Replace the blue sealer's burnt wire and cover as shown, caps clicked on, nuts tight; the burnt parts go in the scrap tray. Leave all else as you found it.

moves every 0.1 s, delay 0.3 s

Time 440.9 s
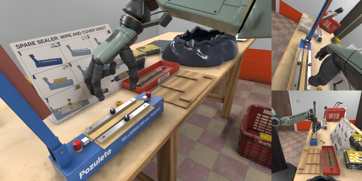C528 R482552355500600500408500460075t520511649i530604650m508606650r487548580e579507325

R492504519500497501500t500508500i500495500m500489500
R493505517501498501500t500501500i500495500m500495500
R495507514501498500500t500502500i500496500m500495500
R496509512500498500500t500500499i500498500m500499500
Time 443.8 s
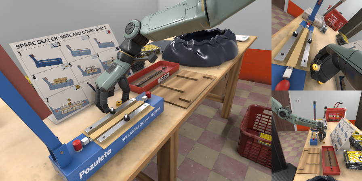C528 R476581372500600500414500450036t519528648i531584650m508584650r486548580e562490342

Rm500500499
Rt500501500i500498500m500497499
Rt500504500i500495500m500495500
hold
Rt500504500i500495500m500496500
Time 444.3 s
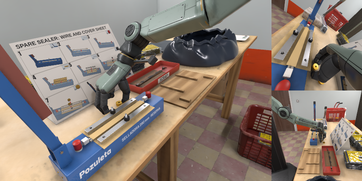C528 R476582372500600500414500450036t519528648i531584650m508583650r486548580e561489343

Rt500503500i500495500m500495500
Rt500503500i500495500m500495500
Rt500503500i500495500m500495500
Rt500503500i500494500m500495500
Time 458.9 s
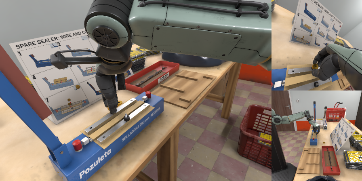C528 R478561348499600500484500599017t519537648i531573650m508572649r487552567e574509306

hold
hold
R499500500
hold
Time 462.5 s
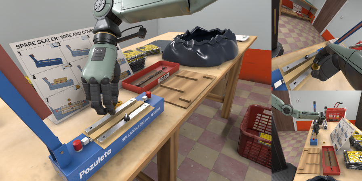C528 R477561349499600500476500403028t519533649i531580650m508580650r487548580e553484337

R500500501500501499500t500502500i500497500m500497500
R500500501500502499500t500505500i500494500m500494500
R500500500500503500500t500505500i500494500
Rt500505500i500494500m500494500
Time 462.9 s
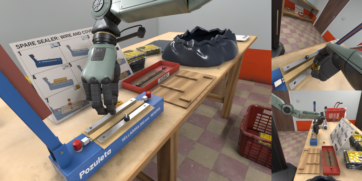C528 R477561348500600500477500403028t519533649i531579650m508580650r487548580e552483338

R501499500500502500500t501500500i500494500m500499500
R500500500500504500500t501506499i499497499m500497499
R500501500500512500500t502512497i498495498m500495497r500500497
R500500500500521500500t502515496m500493497r500500496
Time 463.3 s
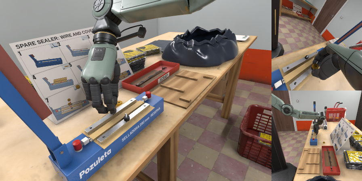C528 R477561349500600500474500403019t519536649i531573651m508574651r487548580e552484337

R500499500500526500500t502516495i499493497m499493497
R500500500500531501500t502515495r500500496
R500500500500534501500
R500499499500535501500t502514496r500500497
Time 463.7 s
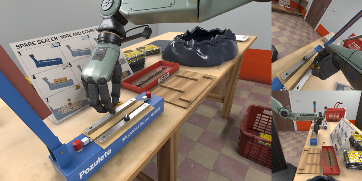C528 R477561349501600500452500412016t519538649i531573650m508573650r487548576e558491335

R500499499500536500500r500501497
R500499499501536500500
R500499499501534500500r500501497
R500499500501532501500
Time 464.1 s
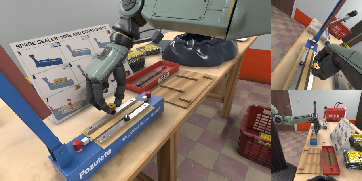C528 R478561349500600499415500447015t519538648i532573650m507573649r487548573e573504326

R499499500501531501500r500501498
R499499500501530500500
R499499500500529500500r500502499
R499499500500529500500
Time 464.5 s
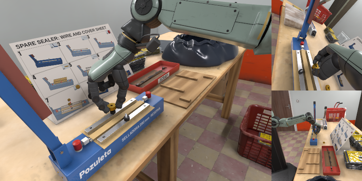C528 R478561349500600500400500496015t518538648i532573650m507572649r487549569e583511317

R499499500501529500500
R500499500501529500500
R500500500501529500500
R499500500501530499500
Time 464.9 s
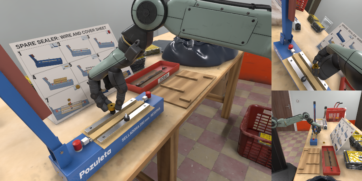C528 R478562348500600499408501540015t518538648i532572650m507572649r487551568e587514311

R499499500501531499500
R499500500500532499500
R500500500500534499500
R500499500501536499500
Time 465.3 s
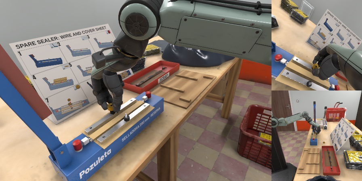C528 R478562348500600500435500576015t518538648i532572650m507572649r487552568e585513307

R499500500501536499500
R500499501500535499500
R500499501500524499500
R500499501500510499500
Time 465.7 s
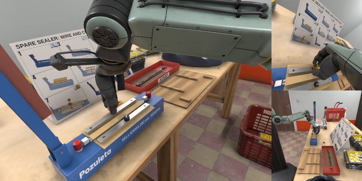C528 R478562348499600500483500598015t518538648i531572650m507572649r487552568e574509305

hold
hold
R500499501500499499500t503509498i499495499m500497499
R500499501500496499500t501502500i500499500m500499500
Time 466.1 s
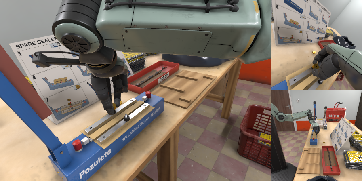C528 R477562348499600500511500599015t518538648i531572649m507572649r487552568e564503305

R500500500500484499500t499500500i500501500m500501500
R500500500499471499500t500500499
R501500501499465500500t500500499i500501500m500501500
R501500501500464500500t500499500i500501500m500501500
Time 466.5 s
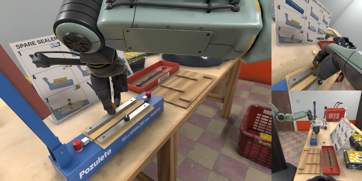C528 R477561348500600500506500600017t518537649i532572650m507573650r487552568e565504305

R501500500500465500500t500497500i500504500m500504500
R501501500500468501500t500497500m500505500
R501501500500469501500i500503500r500500501
R501501500499469500500t501500500i500502500r500498505
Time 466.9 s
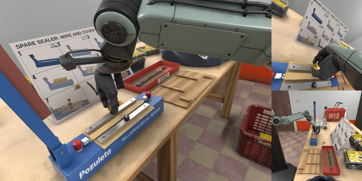C528 R477561348501600500455500589021t518534649i532574650m507574650r487552568e577510306

R500501500499470500500i499502500m501501500r500499506
R500501500499471500500r500499506
R501501500499471500500t501500500r500499506
R501501501499471500500r500498505
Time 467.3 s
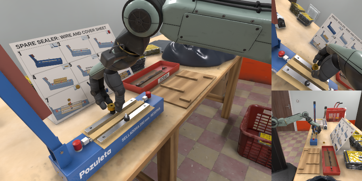C528 R478561348501600500419500559027t518532648i532578650m507579650r487550571e585513308

R501501501499471500500r500499504
R500500500499470500500
R500500500499469500500
R500501500499469500500
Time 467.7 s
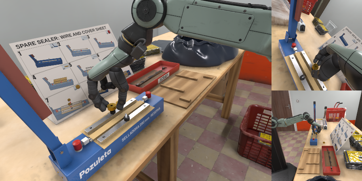C528 R478561349501600501402500518027t519533648i531579650m508579650r487549578e586513312

R500501500499468500500
R500500500499465499500
R500500500499463499500
R500500500499464499500
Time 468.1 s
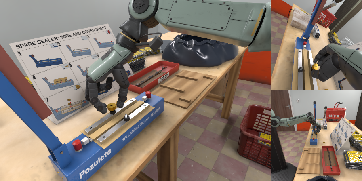C528 R477561349500600501404500472027t519533648i531579650m508579650r487549580e581510319

R500500500499466499500
R501499500499468499500
R501499499499471499500
R500499499499475499500
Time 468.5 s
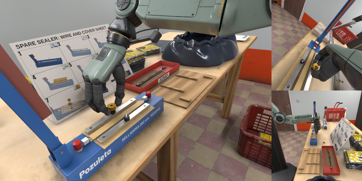C528 R477562349500600501433501426027t519533648i531579650m508579650r487549580e569501328

R500499500500478499500
R500499500500486500500
hold
hold
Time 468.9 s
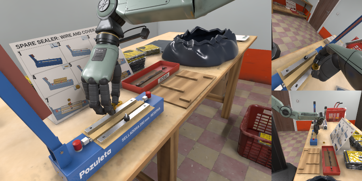C528 R477562349500600500469500405027t519533648i531579650m508579650r487549580e556488336

R501499500
hold
Rt500501500i500499500m500499500
Rt500504500i500496500m500495500
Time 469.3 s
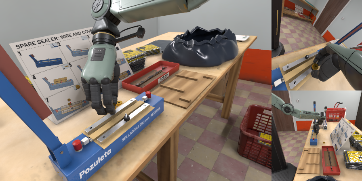C528 R477561349500600500477500403027t519533648i531579650m508579650r487549580e551482338

R501500500500501500500
R501500500500502500500t500504500i500496500m500495500
R501500500500503500500t500499500i500496500m500495500
R500500500500503500500i500495500m500498500
